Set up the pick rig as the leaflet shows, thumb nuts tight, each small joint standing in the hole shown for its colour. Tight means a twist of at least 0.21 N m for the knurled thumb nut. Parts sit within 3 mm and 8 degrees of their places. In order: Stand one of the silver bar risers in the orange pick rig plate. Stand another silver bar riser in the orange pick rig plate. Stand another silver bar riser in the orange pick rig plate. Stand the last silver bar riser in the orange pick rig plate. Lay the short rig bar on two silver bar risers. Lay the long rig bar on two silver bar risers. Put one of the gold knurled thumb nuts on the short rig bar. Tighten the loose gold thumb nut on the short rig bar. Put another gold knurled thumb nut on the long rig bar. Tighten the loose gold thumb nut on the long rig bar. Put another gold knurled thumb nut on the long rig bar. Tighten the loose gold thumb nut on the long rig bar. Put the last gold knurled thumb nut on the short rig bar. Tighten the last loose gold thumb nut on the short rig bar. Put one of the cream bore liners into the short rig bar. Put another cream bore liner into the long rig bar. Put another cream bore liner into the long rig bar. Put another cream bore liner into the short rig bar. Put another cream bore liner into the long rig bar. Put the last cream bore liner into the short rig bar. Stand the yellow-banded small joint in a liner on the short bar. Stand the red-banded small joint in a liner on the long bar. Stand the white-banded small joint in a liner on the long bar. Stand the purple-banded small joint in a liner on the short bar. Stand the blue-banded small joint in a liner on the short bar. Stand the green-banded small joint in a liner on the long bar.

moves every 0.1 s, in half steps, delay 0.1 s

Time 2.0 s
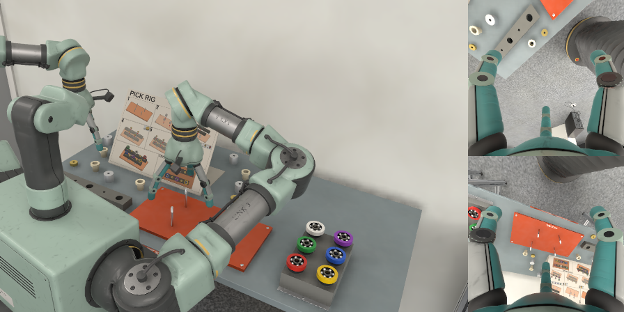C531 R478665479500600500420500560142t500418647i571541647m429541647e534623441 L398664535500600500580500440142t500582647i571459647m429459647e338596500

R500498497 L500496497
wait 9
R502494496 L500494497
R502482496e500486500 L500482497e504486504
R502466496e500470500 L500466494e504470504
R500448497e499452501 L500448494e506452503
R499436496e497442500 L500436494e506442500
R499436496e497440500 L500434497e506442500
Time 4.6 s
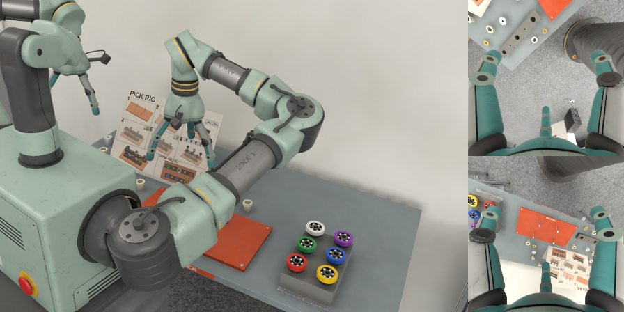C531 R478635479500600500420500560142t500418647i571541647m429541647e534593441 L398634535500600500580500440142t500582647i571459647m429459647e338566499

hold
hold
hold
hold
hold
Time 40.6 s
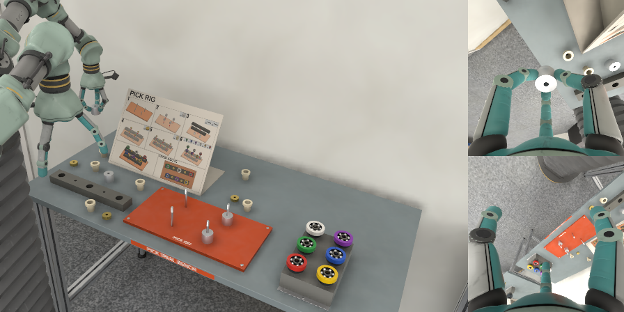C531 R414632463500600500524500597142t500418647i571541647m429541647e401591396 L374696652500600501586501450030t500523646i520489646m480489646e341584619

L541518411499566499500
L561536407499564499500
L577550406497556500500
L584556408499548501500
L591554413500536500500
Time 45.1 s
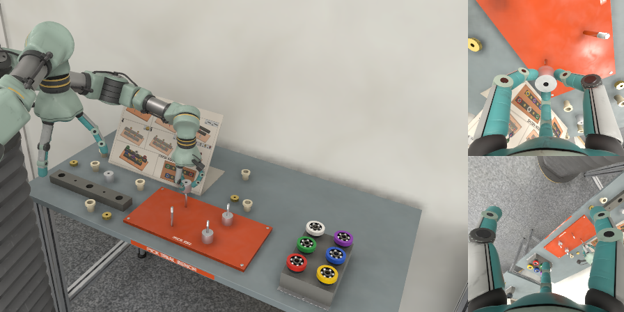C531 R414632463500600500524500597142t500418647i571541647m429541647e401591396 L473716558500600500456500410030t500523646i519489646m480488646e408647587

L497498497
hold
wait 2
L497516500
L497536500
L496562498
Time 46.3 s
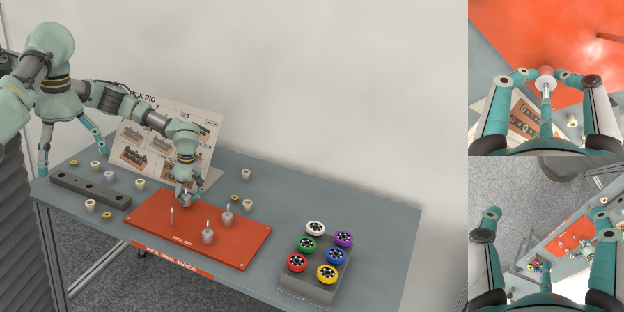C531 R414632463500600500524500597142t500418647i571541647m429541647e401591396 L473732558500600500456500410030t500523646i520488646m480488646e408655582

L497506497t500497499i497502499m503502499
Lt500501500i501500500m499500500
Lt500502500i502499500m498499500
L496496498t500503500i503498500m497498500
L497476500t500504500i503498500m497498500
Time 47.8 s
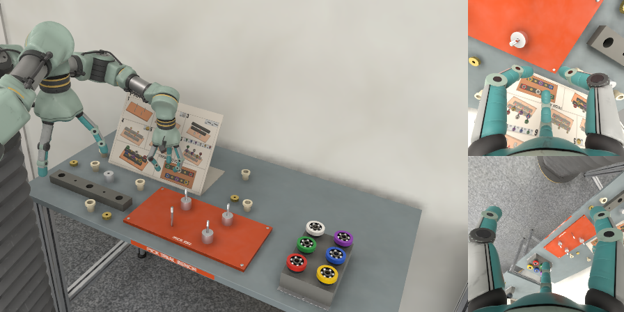C531 R414632463500600500524500597142t500418647i571541647m429541647e401591396 L451705573501600500408501461048t500532646i528484646m472484646e388631610

L378474559500554500500
L377488558499538501500
L377498558500522503500
L377514555500502503500
L380530552500484500500
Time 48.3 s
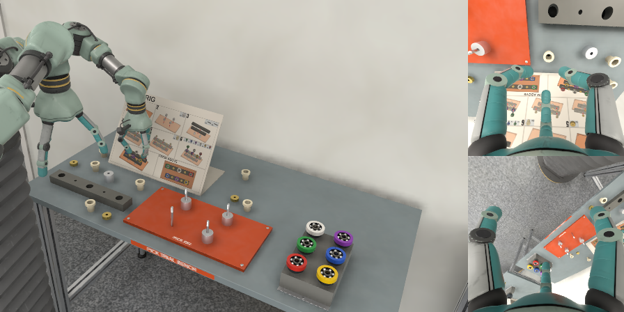C531 R414632463500600500524500597142t500418647i571541647m429541647e401591396 L425701585501600500400501492048t500532646i528484646m472484646e368613621

L384550548500464500500
L393566540500448500500
L409582531499438501500
L428590522500438500500
L455584513500454500500
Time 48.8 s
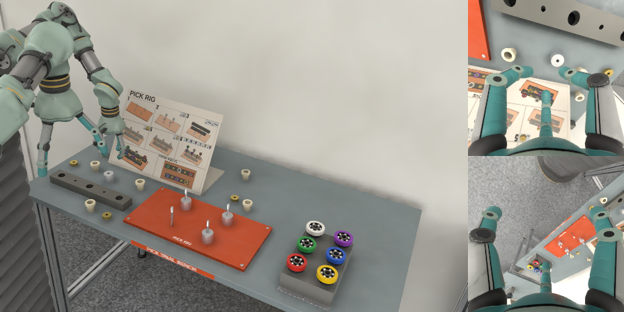C531 R414632463500600500524500597142t500418647i571541647m429541647e401591396 L402715595500600500408500462048t500532646i528484646m472484646e361606622

L476568506
L493540501
hold
hold
L497496497
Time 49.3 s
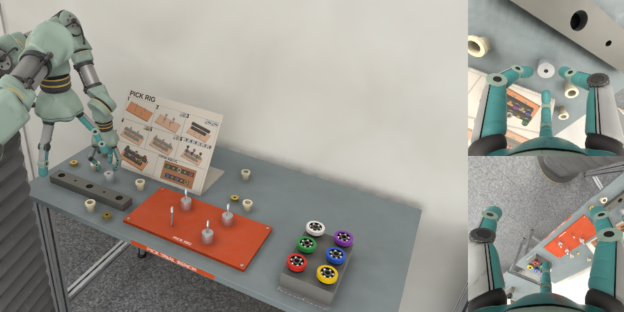C531 R414632463500600500524500597142t500418647i571541647m429541647e401591396 L398726596500600500415500448048t500532646i528484646m472484646e364611622

hold
hold
hold
L499512499
L499526499
L497540497
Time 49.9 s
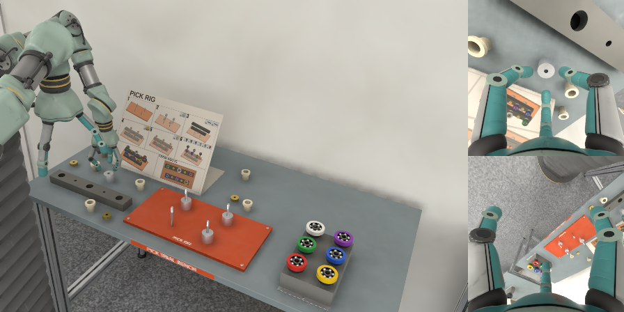C531 R414632463500600500524500597142t500418647i571541647m429541647e401591396 L398727596500600500415500448048t500532646i528484646m472484646e365613621

L497544497t500497500i497502500m503502500
L496540498t500489500i490506500m510506500
L496532498
L496518498t500495500i496502500m504502500
Lt500498499i496502498m504502498
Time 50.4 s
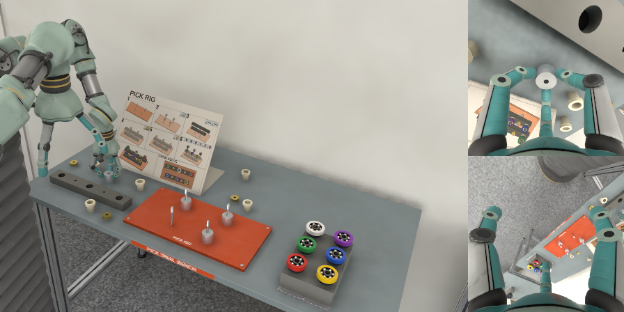C531 R414632463500600500524500597142t500418647i571541647m429541647e401591396 L398736596500600500415500448032t500524647i521488647m479488647e368619620

L499500499t500494497i491505495m509505495
Lt500491496i488507494m513508494
hold
L499494499
L499476499
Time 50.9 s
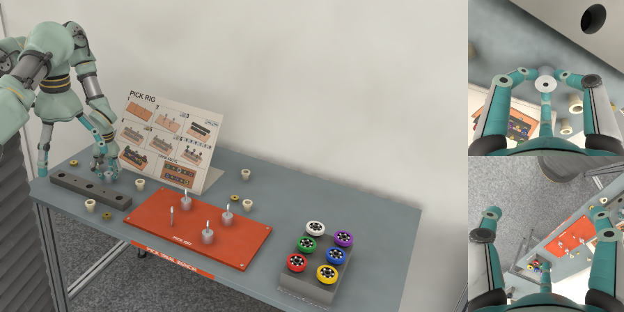C531 R414632463500600500524500597142t500418647i571541647m429541647e401591396 L398737596500600500415500448030t500523646i520489645m480488646e368619620

L502454496500496500500
L515430481500482500500
L533422459500468500500
L554424438500460500500
L570436423500460500500
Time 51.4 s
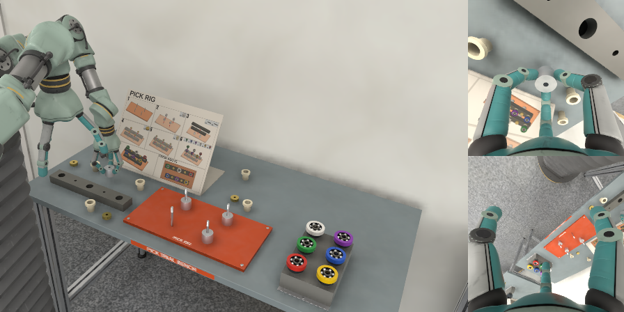C531 R414632463500600500524500597142t500418647i571541647m429541647e401591396 L402726592500600500421500439030t500523646i520489645m480488646e366614621

L581450413500470500500
L585458409500480500500
L585462407500490500500
L584462408m511508495
L584458408e580552457
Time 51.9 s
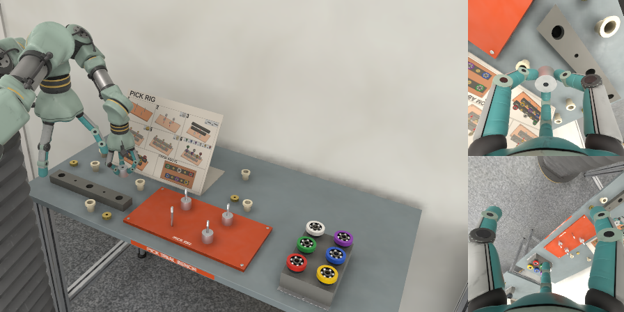C531 R414632463500600500524500597142t500418647i571541647m429541647e401591396 L420716574500600500434500425030t500523646i520489645m480488646e377625617

L584454411
L585448412
L585446415
L584444416
L584442416
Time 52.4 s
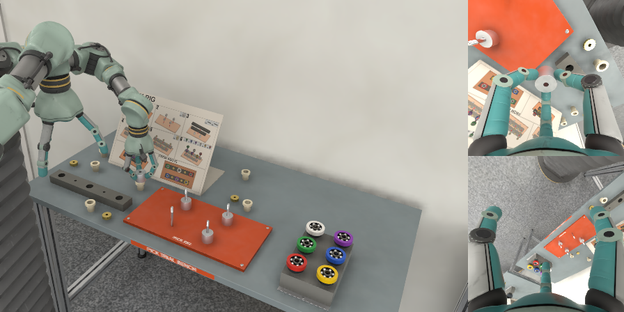C531 R414632463500600500524500597142t500418647i571541647m429541647e401591396 L437708557500600500434500425030t500523646i520489645m480488646e391632608

L584444416
L584450416
L583470419500504497500
L577490427500506497500
L558516448501508499500
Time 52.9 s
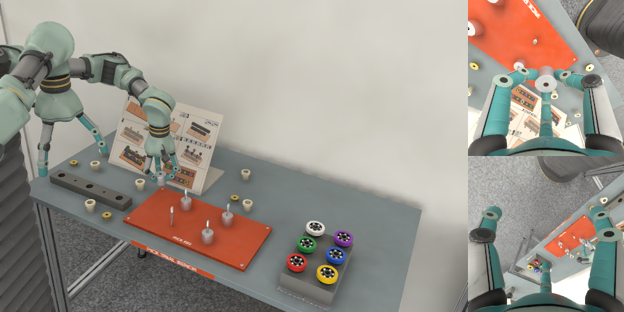C531 R414632463500600500524500597142t500418647i571541647m429541647e401591396 L456697539500600500433500425030t500523646i520489645m480488646e410633592

L534530469
L512528489i489505496m511509495
L500514497
hold
L496496498499500499500
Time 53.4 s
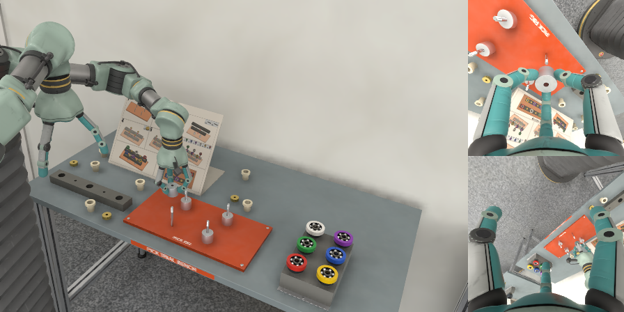C531 R414632463500600500524500597142t500418647i571541647m429541647e401591397 L464702533500600501431501428030t500523646i519489646m479489646e416636583

hold
L497496497
hold
hold
Li491506496m512507494
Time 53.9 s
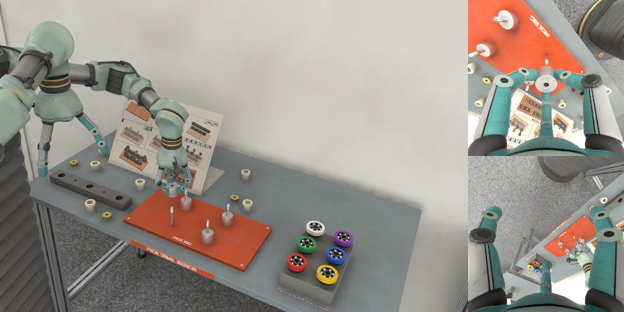C531 R414632463500600500524500597142t500418647i571541647m429541647e401591397 L464702532500600500431500428030t500523646i519489646m479489646e416636583

hold
hold
L496510498
L496526498
L494542500
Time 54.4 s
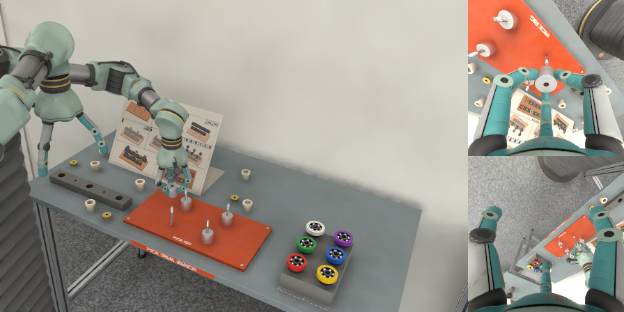C531 R414632463500600500524500597142t500418647i571541647m429541647e401591397 L464704532500600500431500428030t500523646i520489646m479489646e415637583

L496548498
L496544498
L496536498
L497526500
L497520500
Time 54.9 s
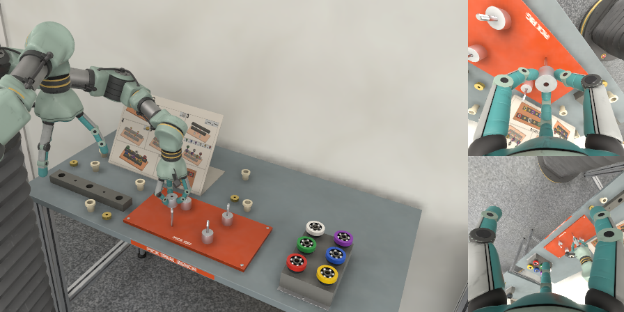C531 R414632463500600500524500597142t500418647i571541647m429541647e401591397 L464713533500600500431500428030t500523646i520489646m479489646e415642582

L497516500
L496512498
L496508498
hold
hold
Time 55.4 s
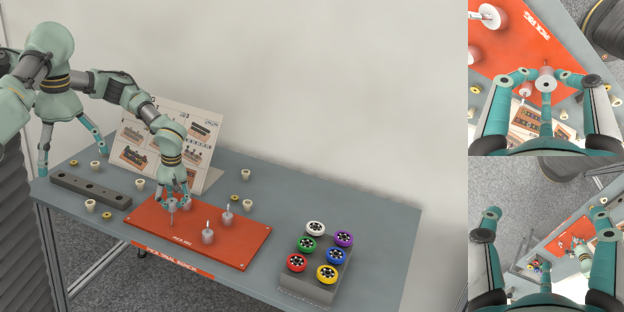C531 R414632463500600500524500597142t500418647i571541647m429541647e401591397 L464717533500600500431500428030t500523646i520489646m479489646e414644581

L499496499
hold
L499498499
L497516497m511508495
L496536498
L496560498
L497568500
L497564500
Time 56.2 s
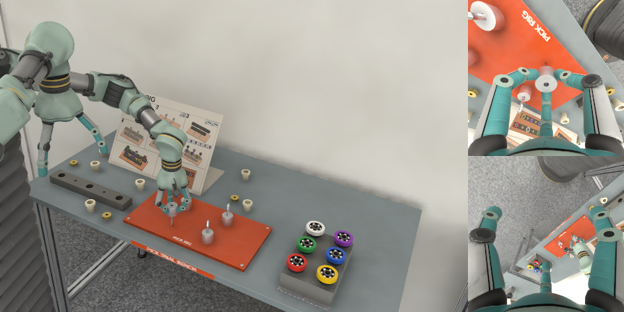C531 R414632463500600500524500597142t500418647i571541647m429541647e401591397 L464724532500600500431500428030t500523646i520489646m479489646e414648579

L497552500
L497532497
L496518498t500493497i493504497m508506496
L497506497t500498499i498501499m503502499
L497502500t500501500i501500500m499500500
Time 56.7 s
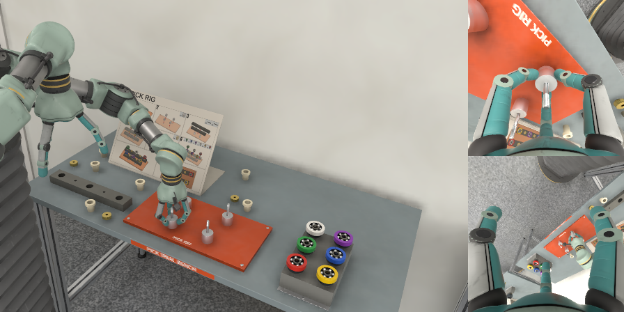C531 R414632463500600500524500597142t500418647i571541647m429541647e401591397 L464734533500600500431500428030t500524646i520489646m479489646e413652577

Lt500502500i502499500m498499500
L497494500t500503500i503498500m497498500
L496478498t500503500i503498500m497498500
L494456503t500503500i503498500m497498500e502488509
L484430518t500512500i511494500m490494500
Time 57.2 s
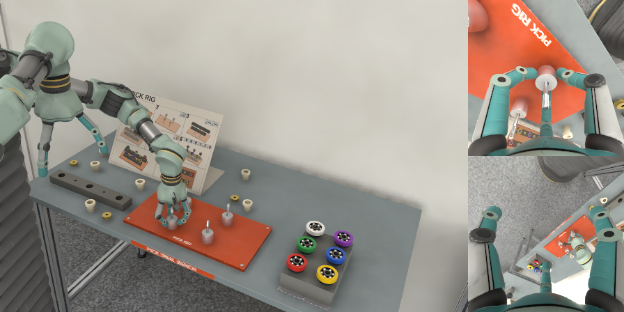C531 R414632463500600500524500597142t500418647i571541647m429541647e401591397 L464731533500600500431500428039t500528646i523487646m475487646e413651578

L467418538500502500500t500520500i517490500m484490500
L443418557500504500500t500521500i520488500m481489500
L422430568500508500500i514491500
L406444572500512500500t500507500m492495500
L397456571501514501500
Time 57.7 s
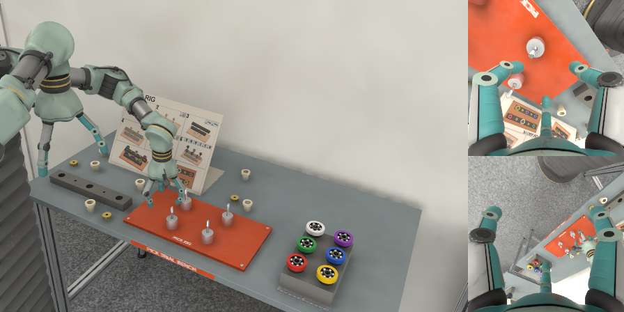C531 R414632463500600500524500597142t500418647i571541647m429541647e401591397 L454717543501600500429501430084t500550646i543475646m457476646e407643590

L392466565501514501500
L388474564500514503500
L385480561499512501500
L384484562499510501500
L382488561500504500500
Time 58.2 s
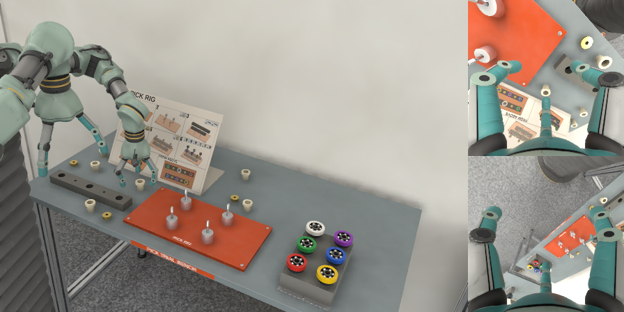C531 R414632463500600500524500597142t500418647i571541647m429541647e401591396 L431711557501600500422501438087t500552646i545474646m455474646e390633608

L382492561501498501500
L382500558501488501500
L382506558501480501500
L384518556500468500500
L388530552500456500500
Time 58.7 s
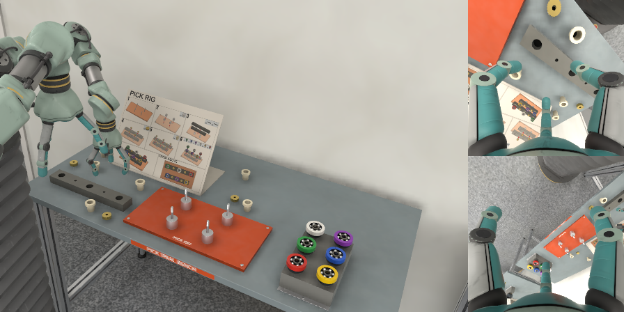C531 R414632463500600500524500597142t500418647i571541647m429541647e401591396 L403712571501600501428501431087t500552646i545474646m455474646e368616620

L402552543499446501500
L419566530499442501500
L450570516500458500500
L476560506500476500500
L493538501
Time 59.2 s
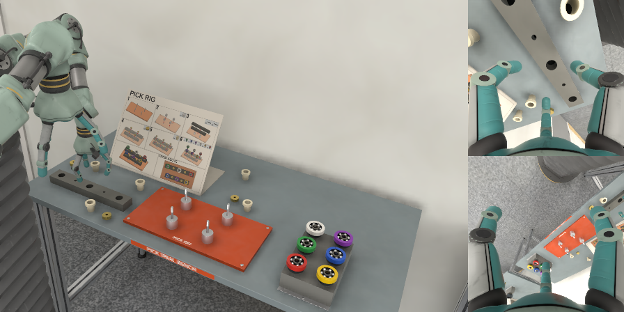C531 R414632463500600500524500597142t500418647i571541647m429541647e401591396 L388724578500600500454500411087t500552646i545474646m455474646e365614621

hold
hold
hold
hold
hold
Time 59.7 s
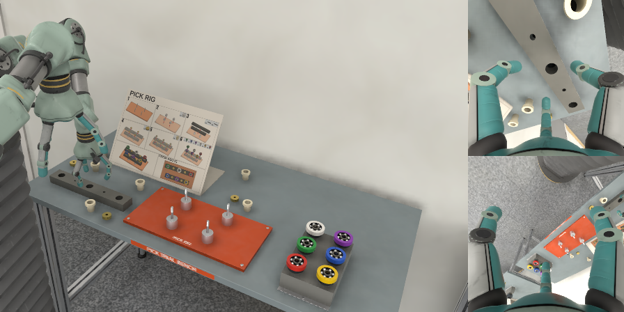C531 R414632463500600500524500597142t500418647i571541647m429541647e401591396 L388727578500600500456500410087t500552646i545474646m455474646e366617621

hold
L499512499
L497526497500502500500
L496540496
L497544497t500495500i496502500m504502500
L499540499t500488500i489506500m511506500
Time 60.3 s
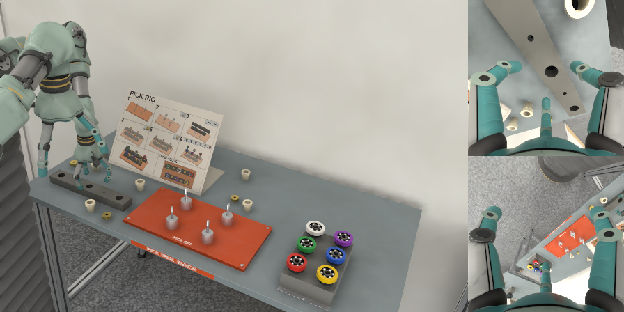C531 R414632463500600500524500597142t500418647i571541647m429541647e401591396 L388731578500600500455500411087t500552646i545474646m455474646e368620620

L499532499t500488500
L497518497t500488500i490506500m511506500
Lt500499500i499501500m501500500
Lt500494499i494504499m506504499
Lt500488497i487509496m512509496
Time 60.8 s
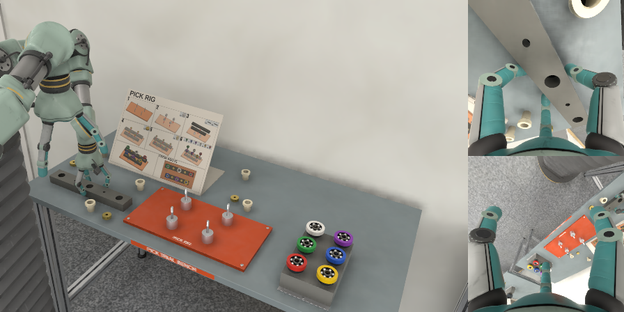C531 R414632463500600500524500597142t500418647i571541647m429541647e401591396 L388738577500600500455500411066t500542647i535479646m465479647e370625619

Lt500484496i483511495m516511495
Li487511495
Lt500480495i488512496m513512496
L497494500t500479495i491513496m510512496
L497478500t500481495m509513496
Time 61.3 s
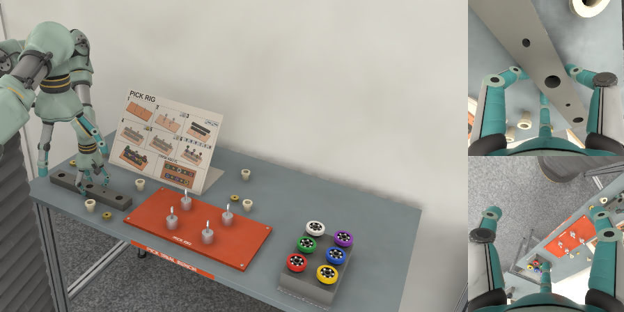C531 R414632463500600500524500597142t500418647i571541647m429541647e401591396 L388738578500600500455500411056t500541646i527481645m473481645e370625619

L501456499
L522432486i492514496m508514496
L547418471
L573416456
L590424448i493515496m507515496
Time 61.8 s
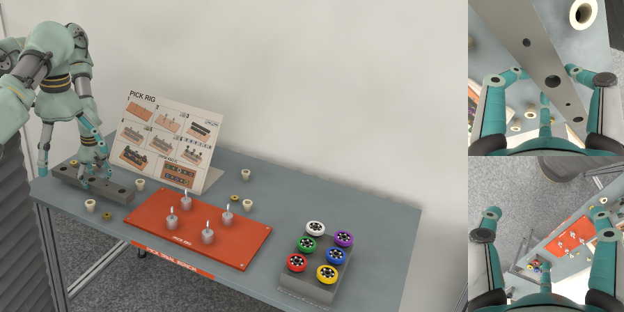C531 R414632463500600500524500597142t500418647i571541647m429541647e401591396 L395726574500600500455500411056t500542646i527481645m473481645e369620620

L602434443
L606444442
L608448440t500480495i494515496m506514496
L608452440e574542460
L608454440e582534453
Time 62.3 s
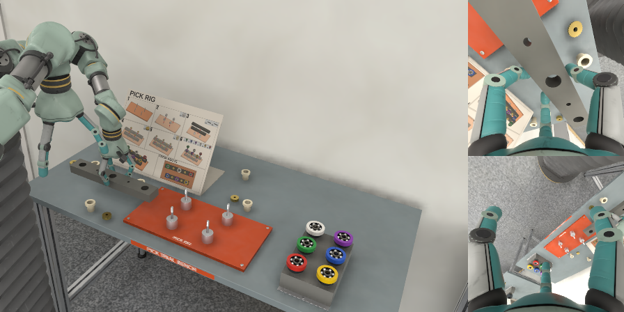C531 R414632463500600500524500597142t500418647i571541647m429541647e401591396 L418715562500600500455500411056t500543647i527482645m472482645e380628615

L608456440i495514496m505514496
L609456439
L608460437i496515497m504515497
L609462436
L611466438
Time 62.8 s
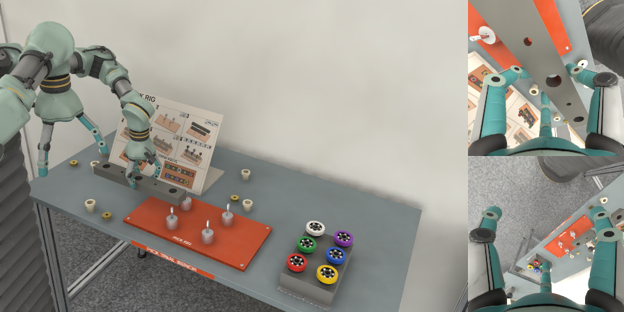C531 R414632463500600500524500597142t500418647i571541647m429541647e401591396 L440708551499600500455500411056t500543647i528483645m472483645e395632606

L611468438
L609472436
L610480433
L608488435
L604502436
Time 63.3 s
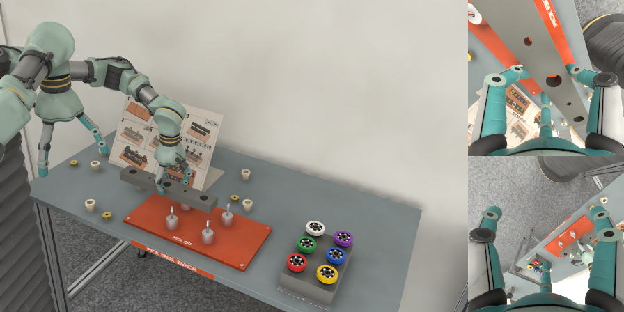C531 R414632463500600500524500597142t500418647i571541647m429541647e401591396 L467703536499600500455500411056t500543647i528483646m472483646e416635584

L591514442
L562528458
L532536476
L509528492
L499512499
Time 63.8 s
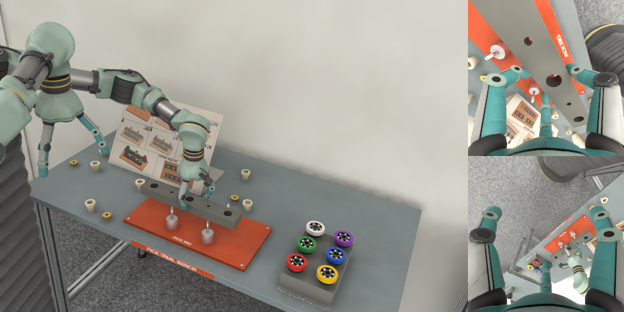C531 R415632463500600500524500597142t500418647i571541647m429541647e401591397 L480709528499600500455500411056t500543647i528483646m472483646e423637569

hold
hold
hold
hold
hold
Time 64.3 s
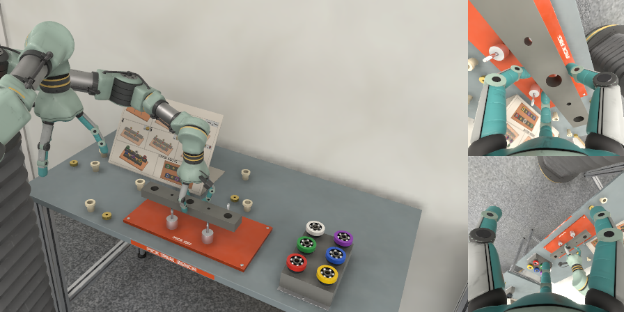C531 R414632463500600500524500597142t500418647i571541647m429541647e401591397 L480710528500600500455500411056t500543647i528483646m472483646e423638568

hold
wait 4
L496490498
hold
hold
L496492498
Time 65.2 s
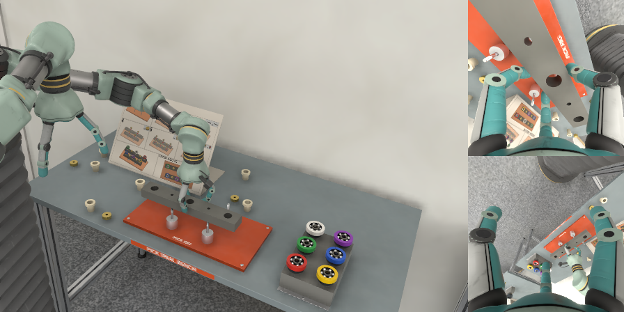C531 R414632463500600500524500597142t500418647i571541647m429541647e401591397 L480710528500600500455500411056t500543647i528483646m472483646e423638569

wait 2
L494500500
L494506500
L493512501
L496512501
L496512501
L497510500
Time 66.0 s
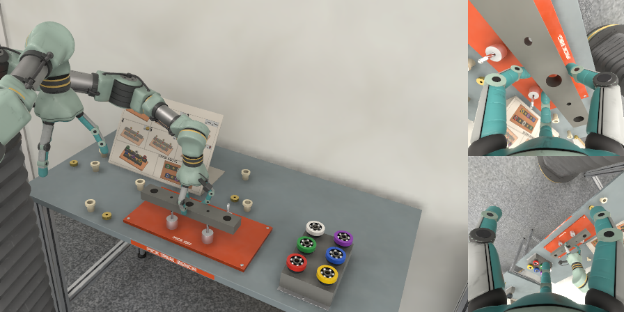C531 R414632463500600500524500597142t500418647i571541647m429541647e401591397 L480714528500600500455500411056t500543647i528483646m472483646e423640568

L496510498
L496508498
L496506498
hold
hold
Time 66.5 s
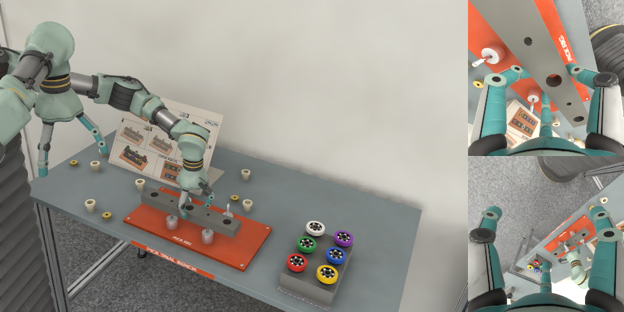C531 R414632463500600500524500597142t500418647i571541647m429541647e401591397 L480717528500600500455500411056t500543647i528483646m472483646e423642567

hold
L496510498
L496528498t500478494m503514496
L496542498
L496538498
L496526498
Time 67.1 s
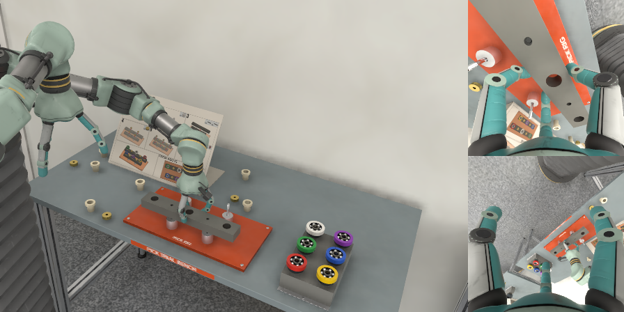C531 R414632463500600500524500597142t500418647i571541647m429541647e401591397 L480723528500600500455500411056t500543647i528483646m472483646e422645565

L496516498t500483496i495507498m504506498
Lt500494499i499504499m501503499
L496500498t500501500i501500500m499500500
Lt500503500i502500500m498500500
L496494498t500503500i503499500m497499500
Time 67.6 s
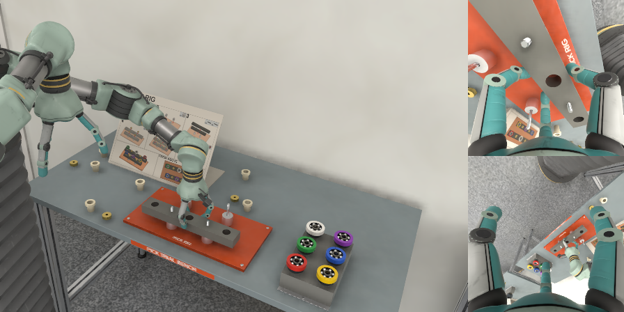C531 R414632463500600500524500597142t500418647i571541647m429541647e401591397 L480726528500600500455500411058t500545647i528482646m472482646e422647564

L496476498t500504500i504499500m496499500
L496452498t500504500i510496500m490496500
L496422498t500509500i518492500m482492500
L496404498501502499500t500505500i514493501m486493501
L496406501t500501500i508496501m492496501e508460515
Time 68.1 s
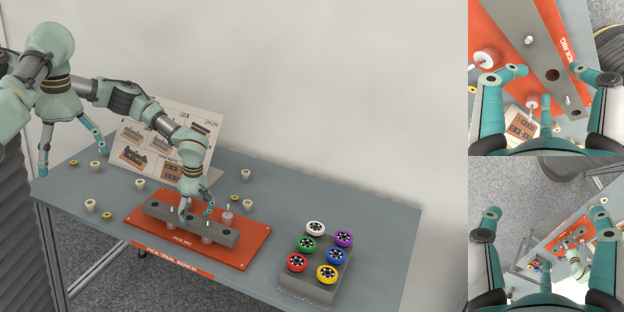C531 R414632463500600500524500597142t500418647i571541647m429541647e401591397 L480718528500600500455500411082t500553647i541476646m459476646e423641568

L497422500i502499500e507468507
L497454500
hold
L496492498
hold
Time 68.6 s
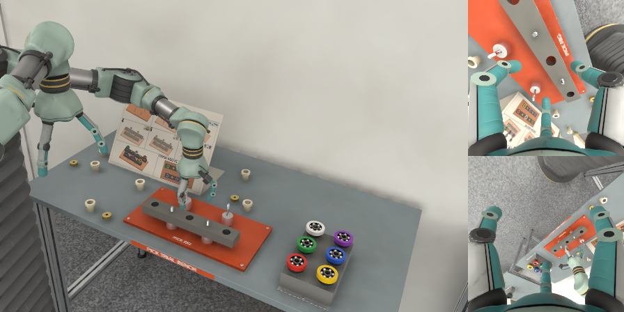C531 R414632463500600500524500597142t500418647i571541647m429541647e401591397 L480706528500600501454501411088t500552647i545474646m455474647e423637570

L496496498
B501501500
B506506498
B516517495
B527529492
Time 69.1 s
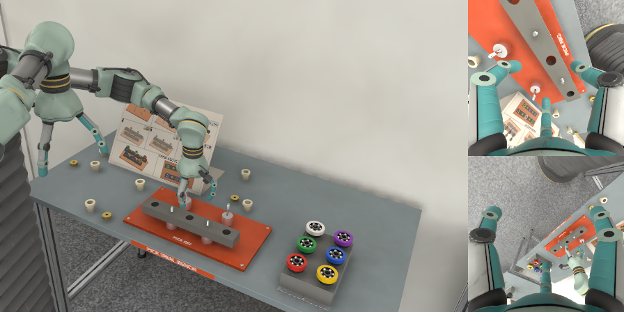C531 R415632463500600500524500597142t500418647i571541647m429541647e403591398 L481706529501600501454501411088t500552647i545474646m455474647e427637571

B536538490
B540542489
B539542489
B534536490
B524526493
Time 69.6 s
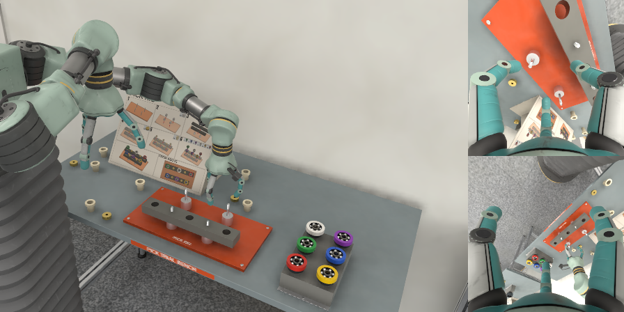C531 R436633474499600500527500596142t500418647i571541647m429541647e419591408 L504707537500600501451500413088t500552647i545474646m455474647e447637579

B512513496
hold
hold
L494494497500500500500
hold
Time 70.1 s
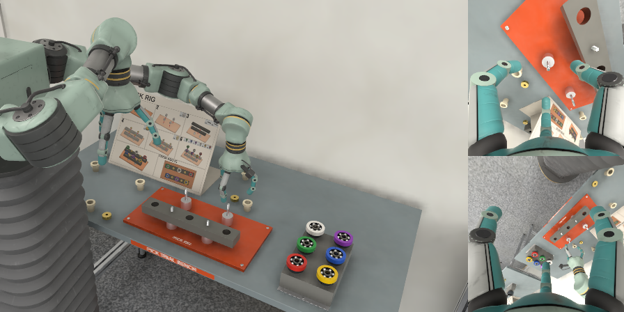C531 R440632476500600500528500596142t500418647i571541647m429541647e425591410 L510705538501600501450501414088t500552647i545474646m455474647e456636583

hold
hold
hold
hold
hold
